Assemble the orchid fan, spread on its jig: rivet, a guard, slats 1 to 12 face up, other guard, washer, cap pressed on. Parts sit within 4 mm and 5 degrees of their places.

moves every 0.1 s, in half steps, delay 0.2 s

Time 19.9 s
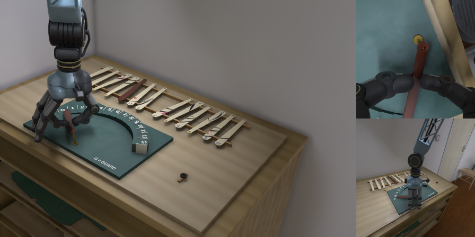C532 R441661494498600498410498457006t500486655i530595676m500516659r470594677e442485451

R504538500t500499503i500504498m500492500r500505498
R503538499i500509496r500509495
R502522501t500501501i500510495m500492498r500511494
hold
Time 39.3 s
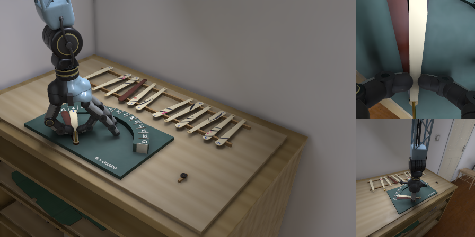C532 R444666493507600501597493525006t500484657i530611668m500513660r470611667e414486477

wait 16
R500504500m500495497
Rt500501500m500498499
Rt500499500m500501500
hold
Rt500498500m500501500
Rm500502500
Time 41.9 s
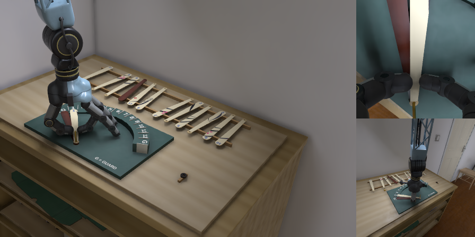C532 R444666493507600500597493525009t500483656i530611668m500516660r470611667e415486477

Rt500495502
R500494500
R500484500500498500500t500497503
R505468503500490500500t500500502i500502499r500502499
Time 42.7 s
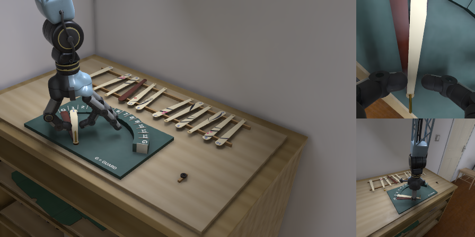C532 R444662494507600501595493529018t500477659i530613667m500518660r470612667e412482474

R602476546501416503500r500503497
R609488549501416503500i500503497r500505496e587526461
R613496551501416503500r500505496
R612500553499416502500i500501499r500504496
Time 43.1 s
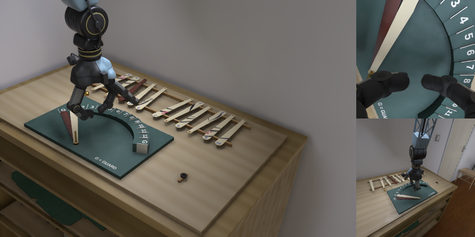C532 R460653501505600503566494575016t500479658i530623659m500518660r470620661e422480465

R613502551499416502500r500501499
R611504550502416501500r500502498
R611506550502416501500
R610512552502416501500
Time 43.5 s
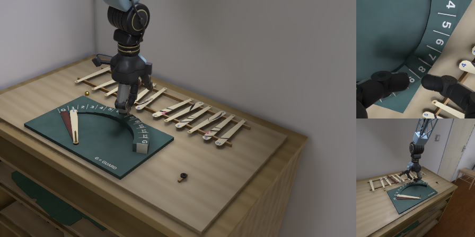C532 R482652512501600504513496599015t500479658i530624657m500518660r470622659e439489459

R607518550500418500500
R592522543500424500500
R574522535503432499500
R548520525503452499500
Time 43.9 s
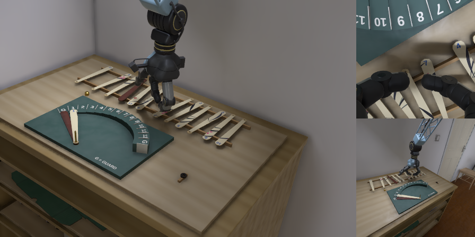C532 R505654522498600503456497589015t500479658i530625657m500518660r470623659e457504454

R527516513501472498500
hold
hold
hold
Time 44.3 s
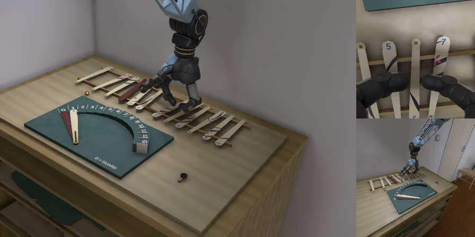C532 R516658527497600502428496569015t500479658i530624657m500518660r470623659e465517453

R500500500
hold
hold
R499516502
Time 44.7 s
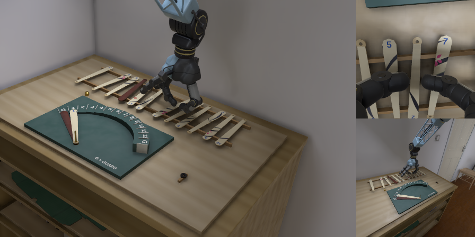C532 R516659527497600502426497567015t500479658i530624657m500518660r470623659e465517453

R500532504
R500540504
R500532504
R497522501
R500512500t500502500m500498500r500502498
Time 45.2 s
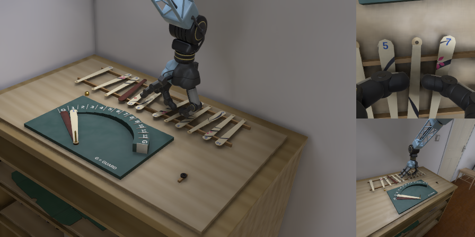C532 R516664528497600502426497567015t500479658i530624657m500518660r470623659e466520455

R500506500t500505500m500495500
R500506500502498501500m500495500
R500504500503498504500t500504501m500495500
R501502498506500505500t500498501m500498500
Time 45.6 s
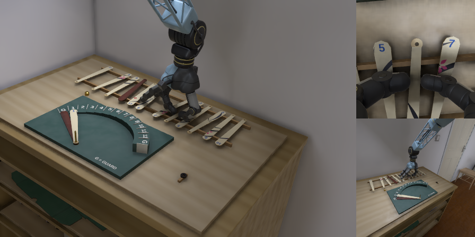C532 R516666528498600502426497567012t500481657i530624657m500516660r470622659e467522456

R501498498506500507500t500500499i500499501m500496497r500502498
R499490497505500504500t500501499i500494505m500495497r500499501
R496476498503498504500t500503499i500493506m500495498r500497502
R491460496502496501500i500492506r500497502
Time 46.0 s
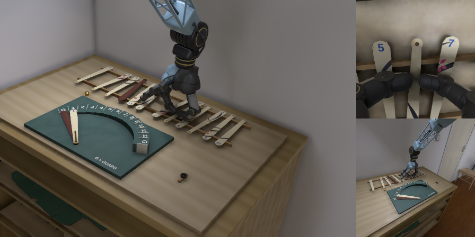C532 R516666528496600504426494567007t500483658i530624657m500514661r470622659e469523453

R476452489500488500500i500493506r500497502
R457452480500480500500i500493505m500495498r500494504
R433452468499472502500r500493505
R415456460499470502500i500498501
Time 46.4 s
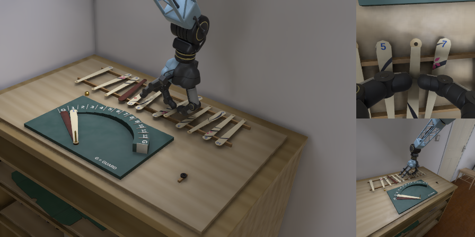C532 R514660527494600506423492564006t500483658i530616664m500513660r470618662e468518450

R405466457499470502500t500504498i500499501
R402476454500472500500
R402488454500472500500
R400494453499470502500
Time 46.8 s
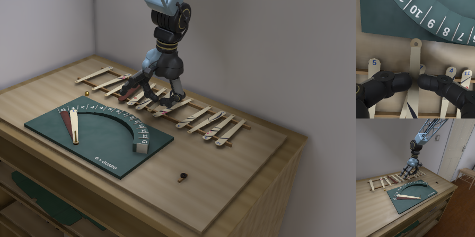C532 R499651520493600504412492548006t500483658i530612667m500512660r470612667e462504444

R400498455499470502500
R402500454499470502500
R401498456499472502500
R401500456497472501500
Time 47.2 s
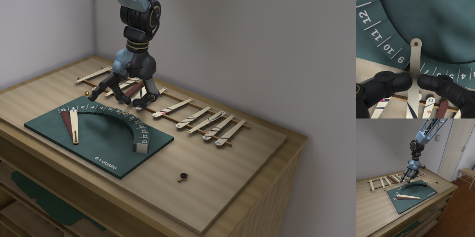C532 R479650510493600503404493529006t500483658i530611668m500512660r470611667e456493440

R401500456498470499500
R404504455500470500500
R418510459499474502500
R434518467499478502500
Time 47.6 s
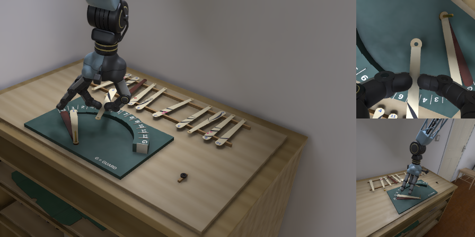C532 R459650501493600501401493509006t500483658i530611668m500512660r470611667e449485439

R457520480499484502500
R476516491500490500500
R493510497
hold
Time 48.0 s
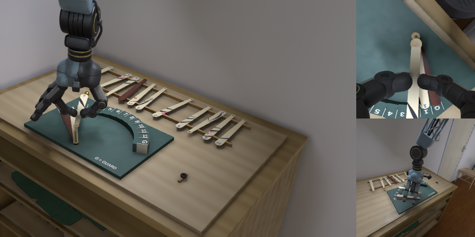C532 R445653494493600500400493493006t500483658i530611668m500512660r470611667e445482441

R500500500499500502500
hold
hold
hold
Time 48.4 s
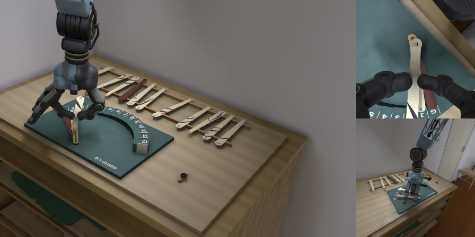C532 R444654494493600500401493491006t500483658i530611668m500512660r470611667e445483442

R502504501
R504508502503498499500
R504512502
R502514501
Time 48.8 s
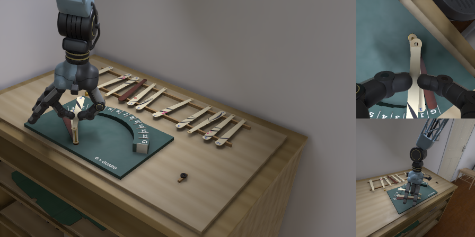C532 R444655494493600500401493491006t500483658i530611668m500512660r470611667e446483442

R500516500
R500518500
R500522500
R500526500
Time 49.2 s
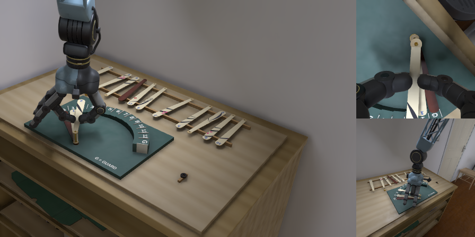C532 R445658494493600500401493490006t500483658i530611668m500512660r470611667e447485444

R500530500
R500528500
R500520500
R500512500
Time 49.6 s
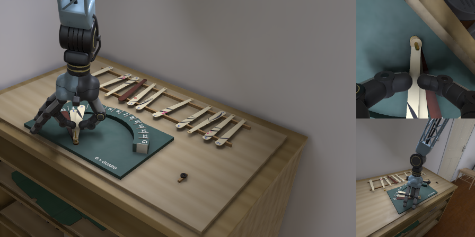C532 R445663495493600500401493490006t500483658i530611668m500512660r470611667e448488447

hold
R500502500
hold
hold
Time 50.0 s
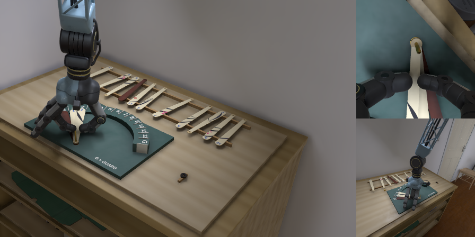C532 R445665495493600500401493490006t500483658i530611668m500513660r470611667e448490449

hold
Rt500502499m500498499
Rt500500501m500499500
Rt500499500m500501500
hold
Rt500498500m500502500
Rt500498500m500502500
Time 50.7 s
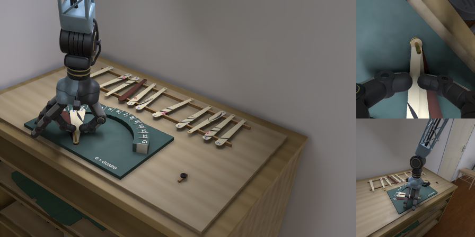C532 R445665494493600500401493490006t500483658i530611668m500513661r470611667e448490450

Rt500495500m500506500
Rt500496500m500506500
Rt500498500m500506501
Rm500501500
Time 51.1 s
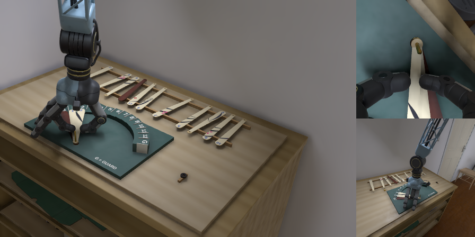C532 R445666494493600500401493490011t500481658i530611668m500515660r470611667e448490450

R500496500t500501500m500499500
R500488500
R502476501500502500500i500505497r500504497
R508464502500504500500i500509493r500509494
R526458506500512500500i500510492r500510492
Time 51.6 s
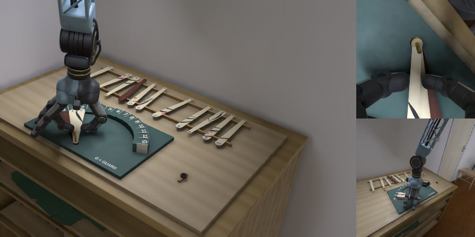C532 R445665495493600501401493490016t500479658i530611668m500518660r470611667e448490449

R552456511500520500500i500508493r500508493
R578462517498526499500i500506495r500504496
R601470521498528499500r500505496
R612482524498528499500i500502498r500508493
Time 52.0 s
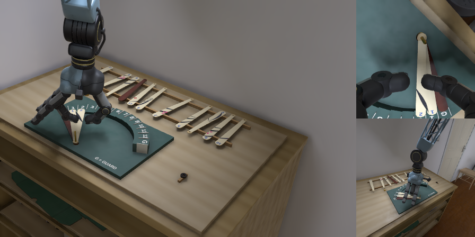C532 R450657496494600501400494498015t500480658i530621660m500518660r470619662e448486442

R617494524500528500500r500505496
R617500524501528498500r500503497
R617502524499528497500
R616502526499528497500
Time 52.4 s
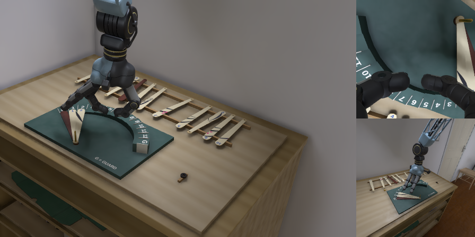C532 R471652500494600501402494517015t500480658i530624658m500518660r470624658e454489437

R616502526499528497500
R619502525500530496500
R617502524499530497500
R616508526499528497500
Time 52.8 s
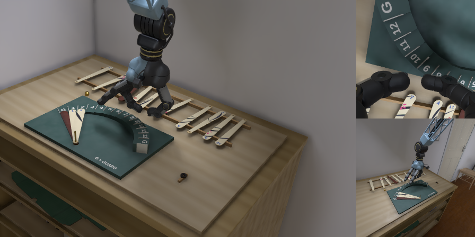C532 R495653505495600502407494536015t500480658i530624657m500518660r470625657e462498437

R617516524499528497500
R607522522500526496500
R590524520500524496500
R564522515499520497500
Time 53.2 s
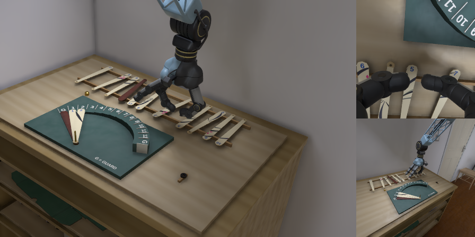C532 R518654510496600502416495554015t500480658i530624657m500518660r470625657e468510440

R537518511501512498500
R515510505501506498500
hold
R500500500
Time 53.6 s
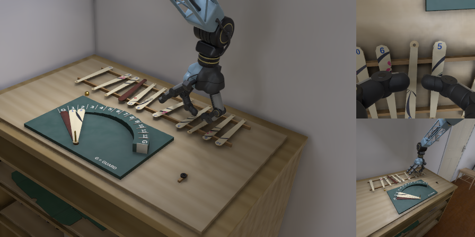C532 R533658513496600502425496566015t500480658i530624657m500518660r470625657e472521443

hold
hold
R503516504
R505530504
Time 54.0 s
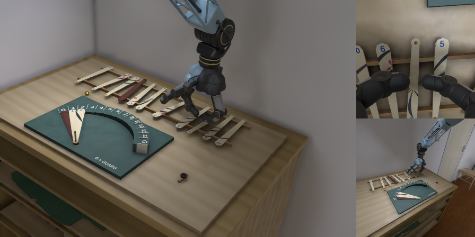C532 R533659514497600502425496566015t500480658i530624657m500518660r470625657e473521444

R503538504
R502532501
R500520500
R500512500t500502500m500498500
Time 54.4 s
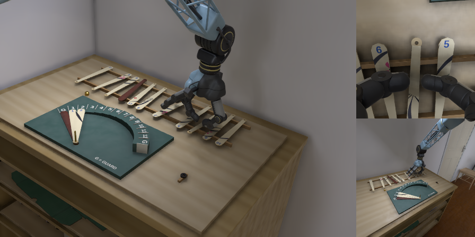C532 R534664514497600502425496566015t500480658i530624657m500518660r470625657e474525445

R500506500t500505500m500495500
R500504500m500495500
R500504500503500504500t500504500m500495500
R500502500506500505500t500499500m500499500
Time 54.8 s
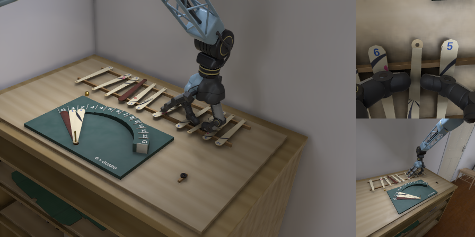C532 R534667514497600502425497566010t500482658i530624657m500515660r470625657e474527445

R500498500506500505500t500501499i500499501m500496498r500498502
R498490499505498504500t500502498i500495504m500495497r500494505
R496476500t500503499i500494505r500493506
R492462498501496503500i500493506r500493506
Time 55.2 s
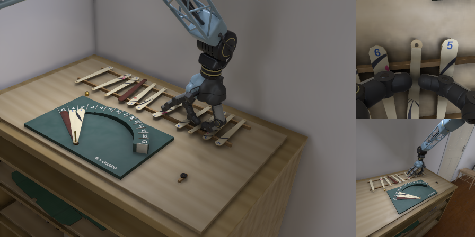C532 R534666514495600505425493566007t500483658i530624657m500513660r470624658e475528443

R474454494499492502500i500494505r500493505
R454452489500486500500i500493505m500495498
R428450484500482500500i500494504
R408454479500480500500r500497502
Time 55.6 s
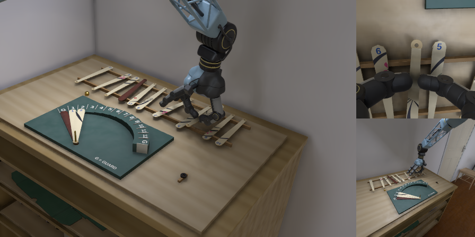C532 R531659514493600505423492563006t500483658i530616664m500513660r470615665e474523441

R397466478499478502500
R396478477499478502500
R397488476499478502500
R394494477499480502500
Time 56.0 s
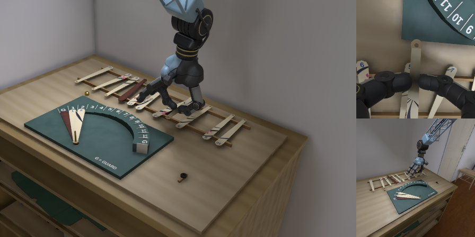C532 R512651509493600504414492551006t500483658i530611667m500513660r470611667e468507437

R392498476499480502500
R394500477500480500500
R397500476500478500500
R396498477499478502500
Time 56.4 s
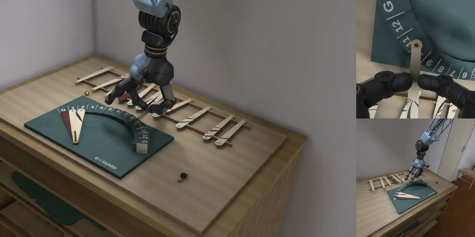C532 R491650505493600503408493538006t500483658i530611667m500513660r470611668e461496435

R396498477499480502500
R396498477499480502500
R395500475500480500500
R398504476500480500500
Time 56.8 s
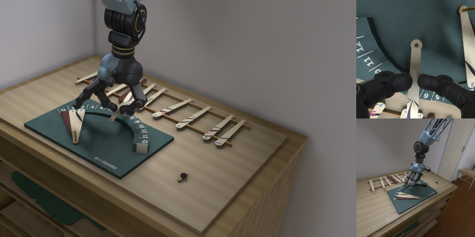C532 R470650500493600502403493524006t500483658i530611667m500513660r470611668e454488435

R413512479498480499500
R428518484497482501500
R454520489499488502500
R476516495499494502500
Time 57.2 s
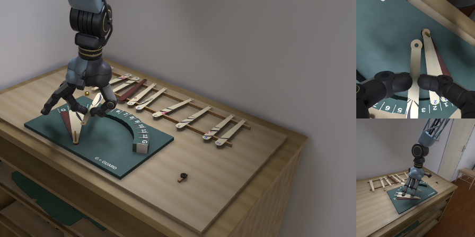C532 R451652495494600501401494510006t500483658i530611667m500513660r470611668e446482439

R490510498
hold
hold
hold
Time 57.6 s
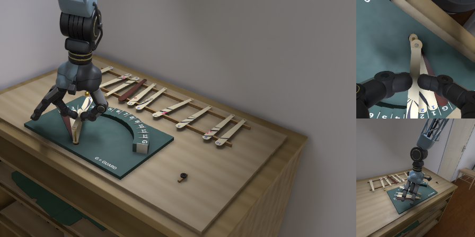C532 R446655494493600500400493506006t500483658i530611667m500513660r470611668e444483443

hold
R502504501502498501500
R503508499
R503512499
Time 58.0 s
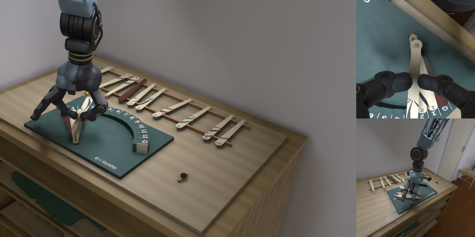C532 R446655494493600500400493506006t500483658i530611667m500513660r470611668e445483443

R502512501
R499514502501500498500
R500516500t500504498i500499501m500496499
R498522499
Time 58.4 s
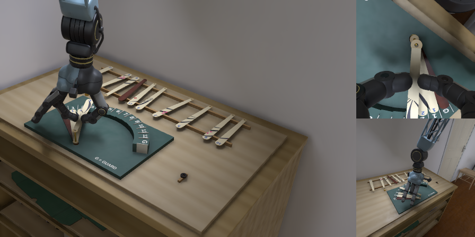C532 R447657494493600501400493505006t500483658i530611667m500513660r470611668e446484443

R500526500
R500528500
R500526500
R500520500
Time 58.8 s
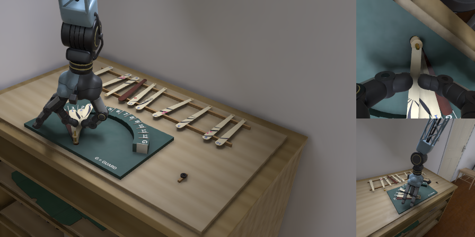C532 R447662494493600501400493506006t500484658i530610668m500513661r470611668e447487447

R500512500
hold
hold
Rt500502498m500497498
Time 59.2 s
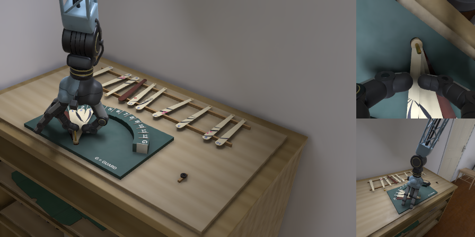C532 R447665494493600501400493505006t500484658i530610668m500513661r470611668e448490450

Rt500501499m500499499
Rt500499500m500501500
hold
Rt500498500m500502500
hold
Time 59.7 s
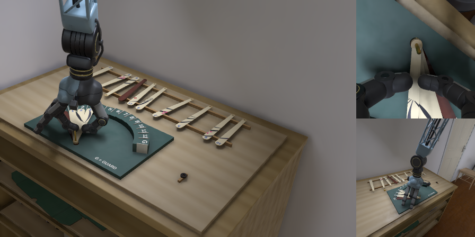C532 R447665494493600501400493505006t500484657i530610668m500513660r470611668e448490450

Rt500496500m500504500
Rm500506501
hold
hold
